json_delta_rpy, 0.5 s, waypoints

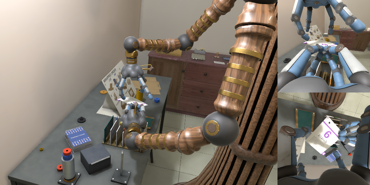R 535 -65 272, -13 8 -99, 55 84 0, 118, tips 0 -69 179, 144 0 160, 0 69 179, -144 0 160. L 501 14 226, 25 -97 0, -69 -18 70, 4, tips 0 12 177, 11 1 178, -1 -12 177, -12 0 177. Base. Camera 263 1052 878, 19 -87 -46, -97 -25 7

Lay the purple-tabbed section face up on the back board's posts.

{"right": {"position": {"x": -4.3, "y": 2.2, "z": -33.4}, "rotation": {"roll": 7.8, "pitch": -1.0, "yaw": -0.5}, "thumb": {"thumb_x": 0.0, "thumb_y": 1.4, "thumb_z": 0.0}, "index": {"index_x": 3.2, "index_y": 0.0, "index_z": -3.1}, "middle": {"middle_x": 0.0, "middle_y": -1.3, "middle_z": 0.0}, "ring": {"ring_x": -3.2, "ring_y": 0.0, "ring_z": -3.2}}, "left": {"position": {"x": 0.0, "y": 0.0, "z": 0.1}, "grip": 0.00, "thumb": {"thumb_x": -1.0, "thumb_y": -19.1, "thumb_z": -12.1}, "index": {"index_x": -29.0, "index_y": -4.0, "index_z": -21.0}, "middle": {"middle_x": 4.9, "middle_y": 26.0, "middle_z": -19.0}, "ring": {"ring_x": 28.0, "ring_y": 7.0, "ring_z": -20.0}}, "base": {"forward": -0.1, "left": 0.0, "turn_left": 0.0}}
